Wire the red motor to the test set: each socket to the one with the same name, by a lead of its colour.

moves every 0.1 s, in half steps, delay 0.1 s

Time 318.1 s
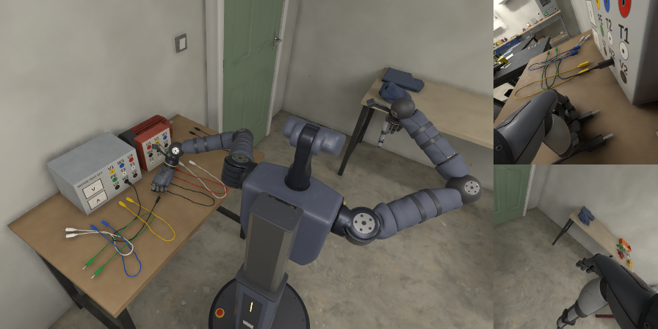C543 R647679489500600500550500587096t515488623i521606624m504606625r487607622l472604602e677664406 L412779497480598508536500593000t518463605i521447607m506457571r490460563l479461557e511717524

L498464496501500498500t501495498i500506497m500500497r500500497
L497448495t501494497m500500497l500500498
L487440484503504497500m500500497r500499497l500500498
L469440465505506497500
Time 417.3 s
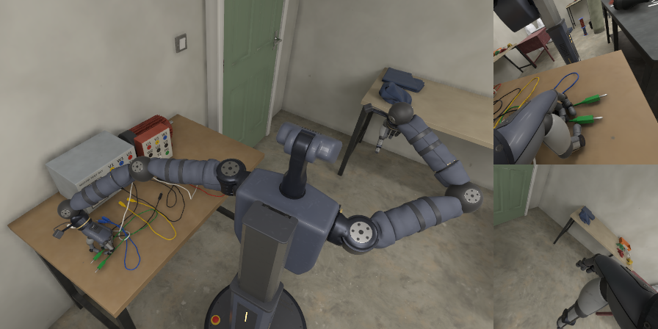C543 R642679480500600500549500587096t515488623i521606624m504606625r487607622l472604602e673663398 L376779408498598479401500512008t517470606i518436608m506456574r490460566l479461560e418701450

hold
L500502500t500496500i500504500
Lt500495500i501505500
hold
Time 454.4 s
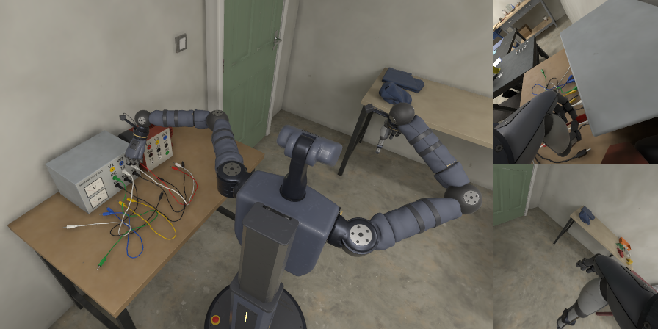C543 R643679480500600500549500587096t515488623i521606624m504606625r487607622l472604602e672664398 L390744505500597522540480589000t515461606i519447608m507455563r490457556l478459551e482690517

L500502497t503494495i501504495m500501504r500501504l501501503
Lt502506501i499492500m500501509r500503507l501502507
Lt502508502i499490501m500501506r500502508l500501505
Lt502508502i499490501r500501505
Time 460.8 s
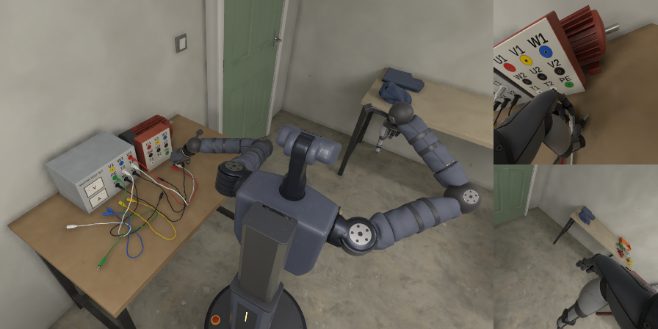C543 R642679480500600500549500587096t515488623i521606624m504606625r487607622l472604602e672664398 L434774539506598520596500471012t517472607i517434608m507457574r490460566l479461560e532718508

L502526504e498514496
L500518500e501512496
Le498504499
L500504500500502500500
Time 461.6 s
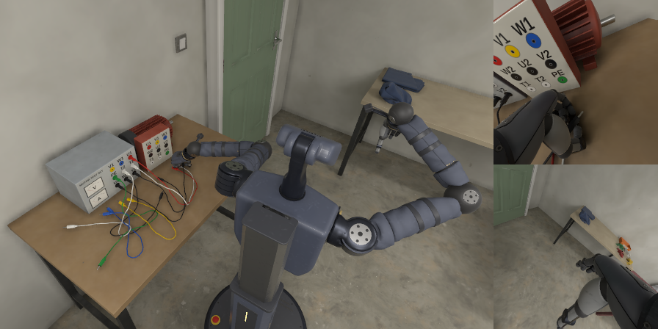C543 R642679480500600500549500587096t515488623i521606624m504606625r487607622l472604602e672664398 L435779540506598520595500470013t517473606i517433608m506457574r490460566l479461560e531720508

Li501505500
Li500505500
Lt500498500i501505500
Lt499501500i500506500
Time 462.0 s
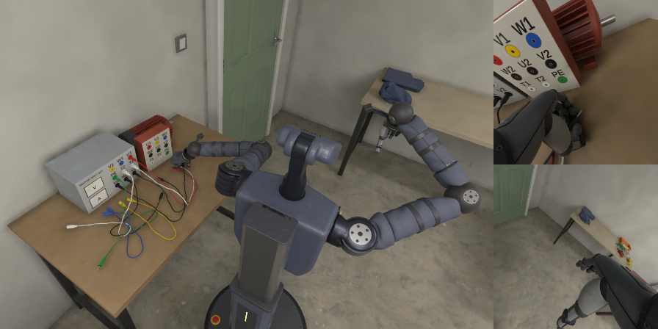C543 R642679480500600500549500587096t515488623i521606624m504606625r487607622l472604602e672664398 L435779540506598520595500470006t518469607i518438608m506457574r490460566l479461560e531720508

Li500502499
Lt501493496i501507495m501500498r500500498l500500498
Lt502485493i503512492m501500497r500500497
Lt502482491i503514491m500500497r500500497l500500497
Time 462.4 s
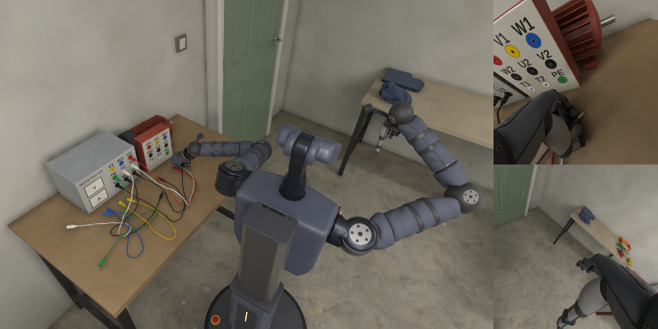C543 R642679480500600500549500587096t515488623i521606624m504606625r487607622l472604602e672664398 L435779540506598520595500470004t518469606i518442607m506457574r490460566l479461559e531720508

Lm500500497r500500497
L500496500t502483491i501515492m500500497r500500497l501499498
L502488501t502485493i502514494m500500497r500500497l501499498
L507482503t502488495i502512495m500500497r500500497l501499498
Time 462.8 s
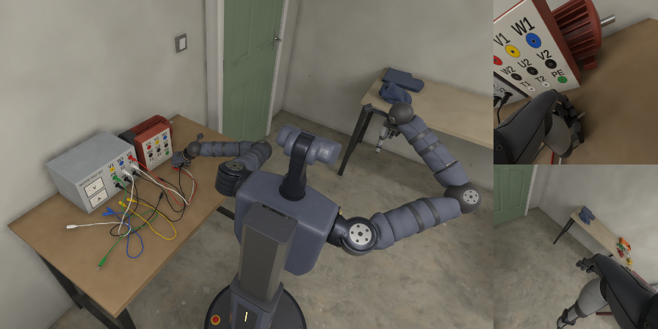C543 R642679480500600500549500587096t515488623i521606624m504606625r487607622l472604602e672664398 L435779540506598520595500470000t518465605i519443606m506456570r490460562l479460556e531720508

L515480510t502490496i502511494m500500497l500500498
L526482516t502495498i502508495m500500497r500499497l500500498
L533488519500498500500m500500497l500500498e527462498
L542496524l500499498e530442501
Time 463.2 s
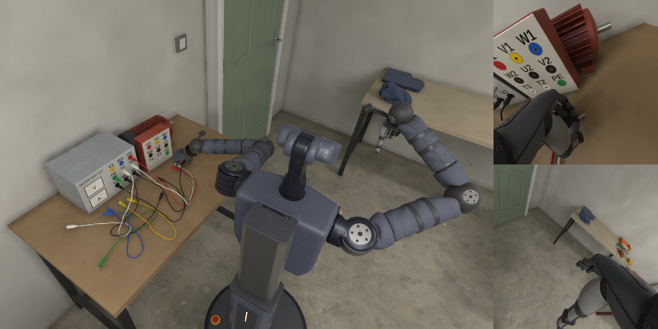C543 R642679480500600500549500587096t515488623i521606624m504606625r487607622l472604602e672664398 L439775542507598520595500470001t518465605i519443608m506456565r490460558l479460553e536714507

L549498529500498500500m500499498r500499499e526426503
L552498531500498500500e522418502
L552498531500496500500e514412501
L547502528r499499499l500499499e506422499
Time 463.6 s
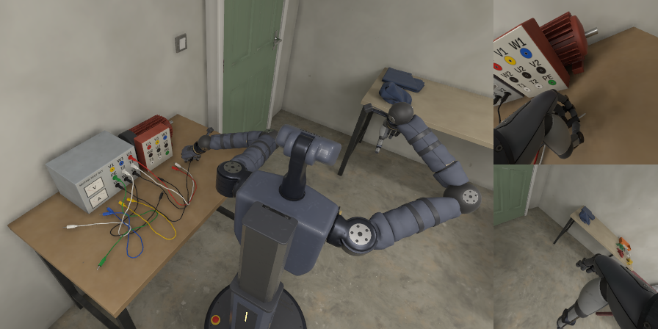C543 R642679480500600500549500587096t515488623i521606624m504606625r487607622l472604602e672664398 L449774548506598521596500472001t518465605i519443608m506455563r490459557l478459551e540698508

L541504525e500434500
L531510519e493456502
L523516513500498500500e493474502
L514516508e496488502
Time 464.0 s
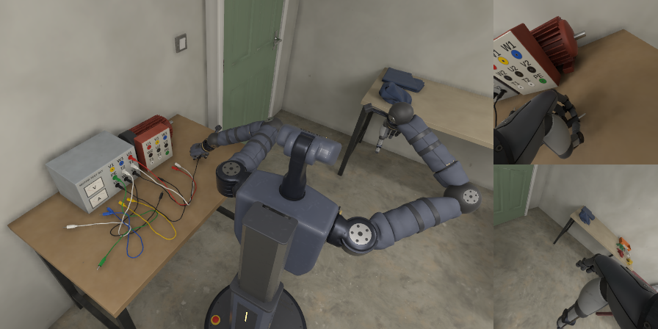C543 R642679480500600500549500587096t515488623i521606624m504606625r487607622l472604602e672664398 L457776553506598521596500473001t518465605i519443608m506455563r490458556l478458551e540688508

L507514503i501507495r500499500e492496504
L500512500t501498499i500503498
Lt500501500i500500501r500501500
L500500500t500502500i500499500r500501500
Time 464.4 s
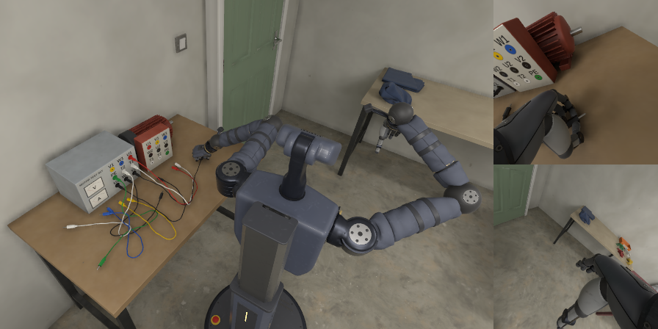C543 R642679480500600500549500587096t515488623i521606624m504606625r487607622l472604602e672664398 L459779554506598521597500474001t518465605i519442608m506455563r490457556l478458551e539687509

Lt500503500i500498499
Lt500504500i500496499
Lt499508502i499491500m500501504r500500503l500501501
Lt500505501i499493500m500501506r500501504l501502505
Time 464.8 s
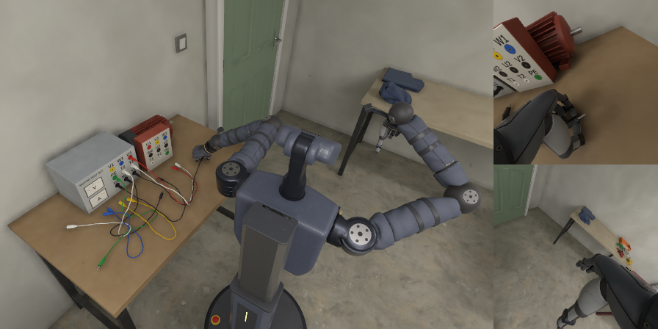C543 R642679480500600500549500587096t515488623i521606624m504606625r487607622l472604602e672664398 L459779554506598521597500474006t518469605i519439608m506455563r490458556l478458551e539687509

Lm500500506r500501507l500502504
Lm500500506l501502505
Lm500500505r500500504l500501504
L498492499i499501500r500500502l501501504
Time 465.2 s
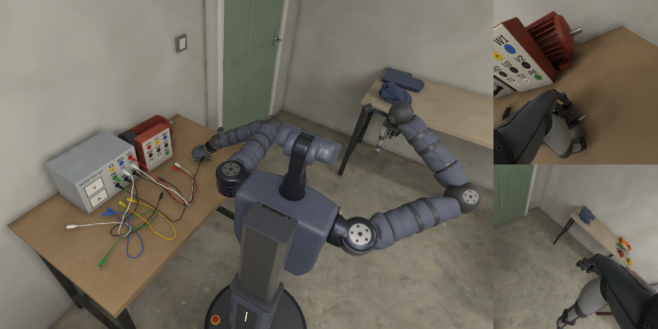C543 R642679480500600500549500587096t515488623i521606624m504606625r487607622l472604602e672664398 L459779554506598521597500474014t518474606i518432608m506456571r490459563l478461556e539687509

L498484496m500500502r500500502l500500502e494474501
L498472490e490460500
L497466482e499460494
L493462477r500500501e501464493
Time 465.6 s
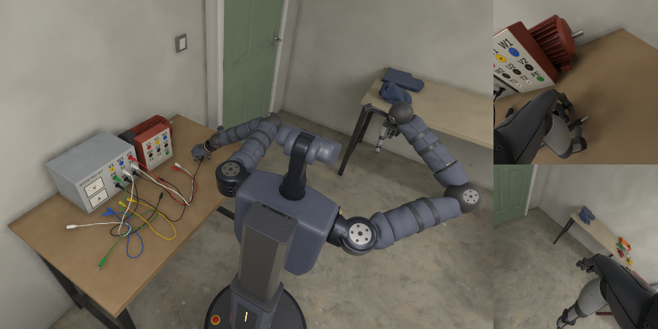C543 R642679480500600500549500587096t515488623i521606624m504606625r487607622l472604602e672664398 L458776553506598521597500474014t518474606i517433608m506456574r490459565l478461559e538683508

L493462474e498460493
L493468477e495462493
L495478481e497472495
L496488489
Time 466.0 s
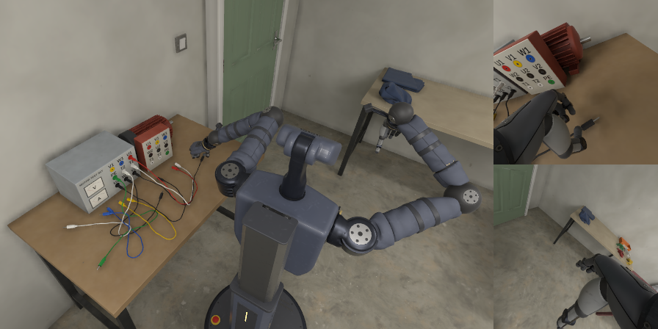C543 R642679480500600500549500587096t515488623i521606624m504606625r487607622l472604602e672664398 L457767548506598521597500474014t518474606i517433608m506456574r490460566l478461559e537674507

hold
hold
L500500500t499498500i500502500
Lt500495500i501505500
hold
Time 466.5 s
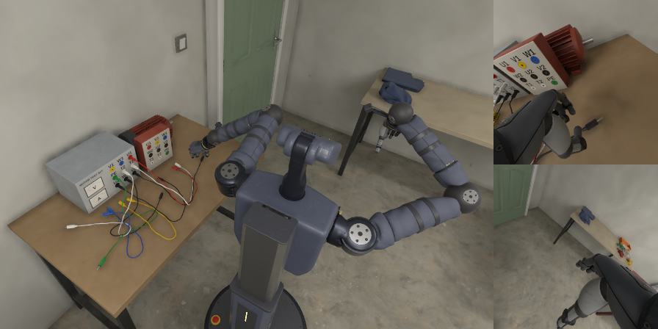C543 R642679480500600500549500587096t515488623i521606624m504606625r487607622l472604602e672664398 L457766547506598521597500474012t517473606i517434608m506456574r490459566l478461559e537673507

Lt500499500i500502499
Lt500495498i501506497m500500499r500500498l501500499
Lt500499500i500501500m500500501r500501500l501500501
Lt501497499i501504499m500500499r500500499l501500500
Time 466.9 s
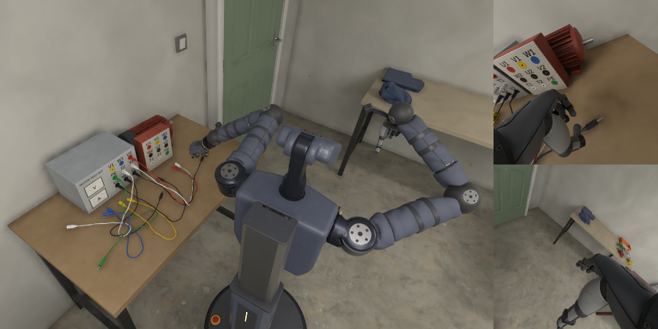C543 R642679480500600500549500587096t515488623i521606624m504606625r487607622l472604602e672664398 L457766547506598521597500474004t518467605i518440606m506456573r490460565l479461559e537673507

Lt500501501i499497501m500500501r500500501l500500501
hold
hold
hold
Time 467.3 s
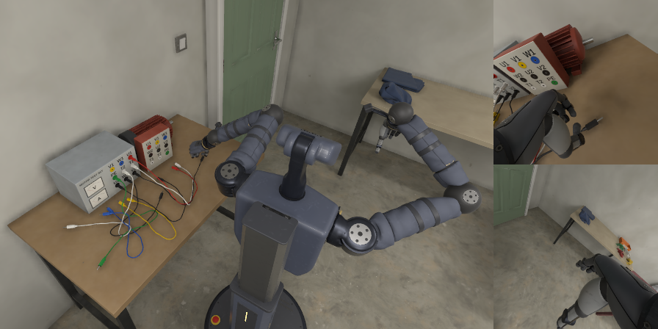C543 R642679480500600500549500587096t515488623i521606624m504606625r487607622l472604602e672664398 L457766547506598521597500474006t518468606i518438607m506456574r490460566l479461560e537673507

hold
Le508514499
Le524536496
Le537556492
Le536566490
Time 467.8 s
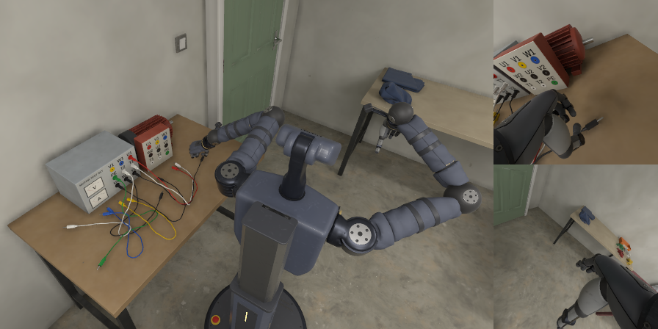C543 R642679480500600500549500587096t515488623i521606624m504606625r487607622l472604602e672664398 L457766547506598521597500474006t518468606i518438607m506456574r490460566l479461560e539676506

Le536570488
Le527558488
hold
hold
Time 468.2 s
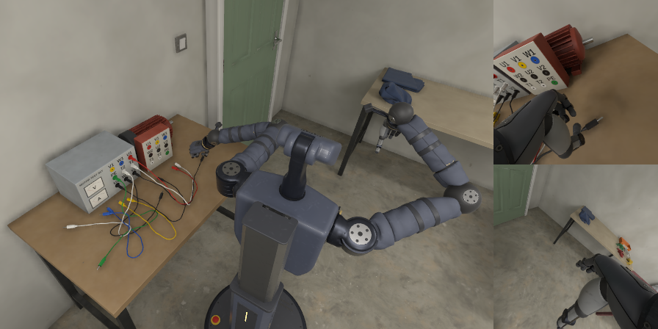C543 R642679480500600500549500587096t515488623i521606624m504606625r487607622l472604602e672664398 L457766547506598521597500474006t518468606i518438607m506456574r490460566l479461560e547691504

hold
L497500497500496500500
L494500495500490500500e491472505
L492500494500482500500e477450510
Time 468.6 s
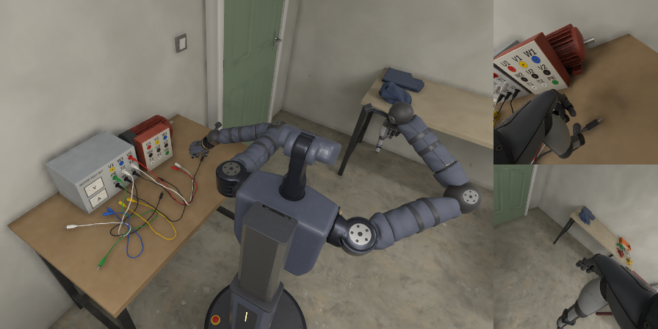C543 R642679480500600500549500587096t515488623i521606624m504606625r487607622l472604602e672664398 L456766546505598521597500476006t518468606i518438607m506456574r490460566l479461560e547690504

L491500492500476500500e468432511
L488502490500472500500e457426512
L488500490500468500500e461446510
L486500492500466500500e495504503
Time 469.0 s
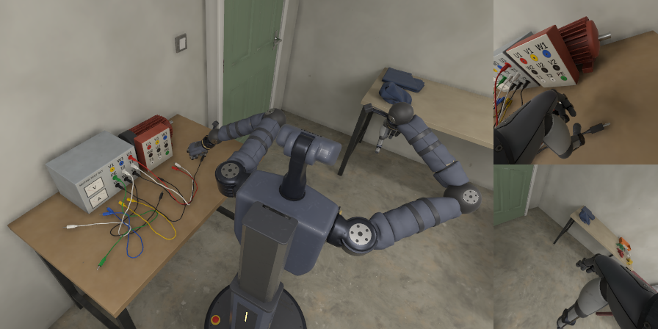C543 R642679480500600500549500587096t515488623i521606624m504606625r487607622l472604602e672664398 L454767544501598522600500497006t518468606i518438607m506456574r490460566l479461560e538675506

L486500492500464500500e522546498
L487502487498464499500e525558497
L486502489500462500500e512552502
L483500486500462500500e502540504
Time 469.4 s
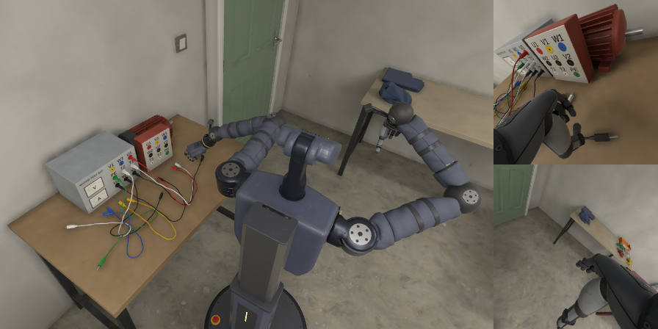C543 R643679480500600500549500587096t515488623i521606624m504606625r487607622l472604602e672664398 L451767542495598521597499524006t518468606i518438607m506456574r490460566l479461560e542685506

L483500486500464500500e496524505
L484502487500464500500e488518508
L485502490500462500500e484512510
L485502490500462500500e476510514
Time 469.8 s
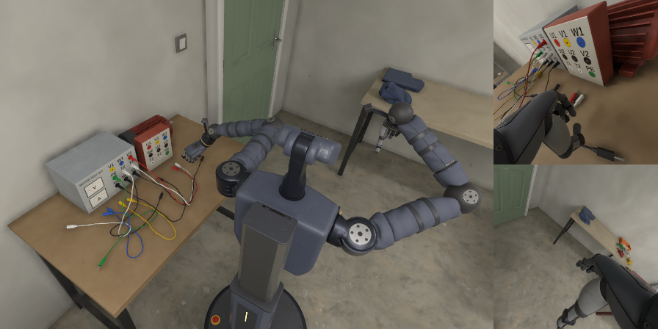C543 R642679480500600500549500587096t515488623i521606624m504606625r487607622l472604602e672664398 L447767540490598519589500546006t518468606i518438607m506456574r490460566l479461560e541689507

L485502490500464500500e477510512
L485502490500464500500
L486502489500464500500
L486502489498464499500
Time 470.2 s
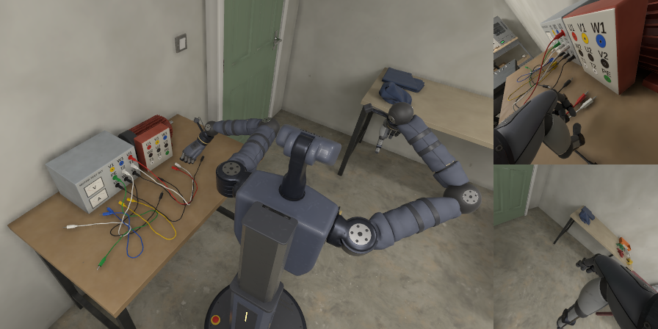C543 R642679480500600500549500587096t515488623i521606624m504606625r487607622l472604602e672664398 L444767538486598516573500568006t518468606i518438607m506456574r490460566l479461560e536692510

L485504490498464499500
L483506489500466500500e465512515
L482508488500468500500
L480512487501472498500
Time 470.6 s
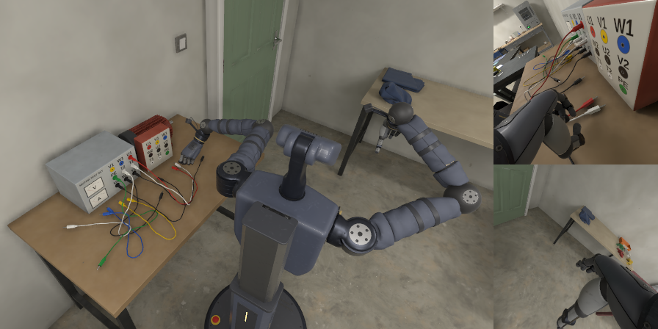C543 R642679480500600500549500587096t515488623i521606624m504606625r487607622l472604602e672664398 L441768535482598511553500585006t518468606i518438607m506456574r490460566l479461560e530696513

L480516487500476500500
L486516489500482500500
L492512494500488500500
L495506496
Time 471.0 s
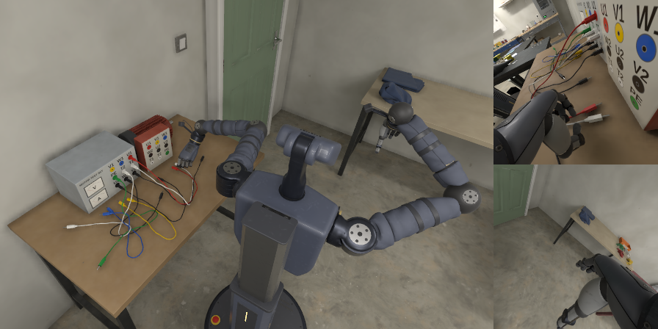C543 R642679480500600500549500587096t515488623i521606624m504606625r487607622l472604602e672664398 L437772532480598508538500592006t518468606i518438607m506456574r490460566l479461560e524699515

hold
hold
hold
L503500497500508500500
L505502494500518500500
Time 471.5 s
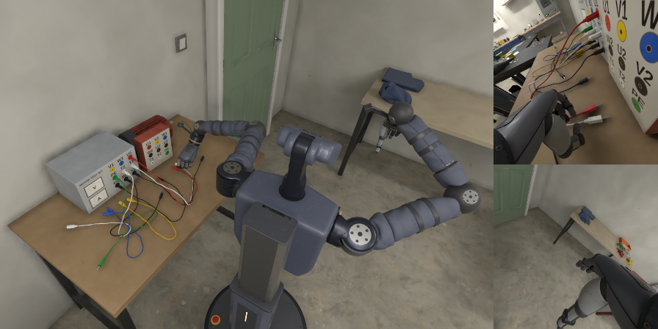C543 R642679480500600500549500587096t515488623i521606624m504606625r487607622l472604602e672664398 L436772532480598508538500593006t518468606i518438608m506456574r490460566l479461560e524700515

L508504491500526500500e528490491
L507506488500530500500e528484491
L507512488500528500500
L507518488498522499500
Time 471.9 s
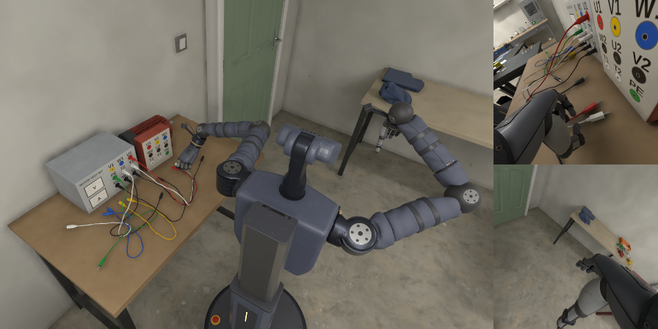C543 R642679480500600500549500587096t515488623i521606624m504606625r487607622l472604602e672664398 L438773531482598511553500585006t518468606i518438607m506456574r490460566l479461560e528698513

L501526496
L493532502500504500500
L484522510
L479508517
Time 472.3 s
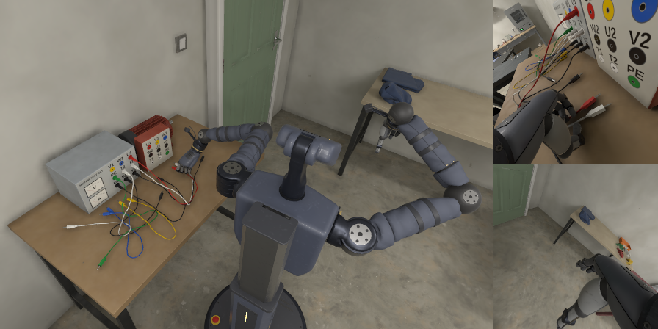C543 R642679480500600500549500587096t515488623i521606624m504606625r487607622l472604602e672664398 L438779530484598512561500579006t518468606i518438607m506456574r490460566l479461560e529701513

L479504517i500500501
L482504513
L490504510i500499502
L495504506
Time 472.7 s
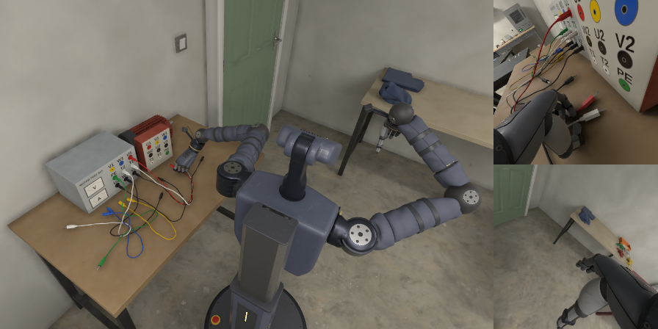C543 R643679480500600500549500587096t515488623i521606624m504606625r487607622l472604602e672664398 L434779532484598512561500579005t518468606i518439606m506456574r490460566l479461560e526702514

hold
Li499499502
L499504502
L500496503i499498502
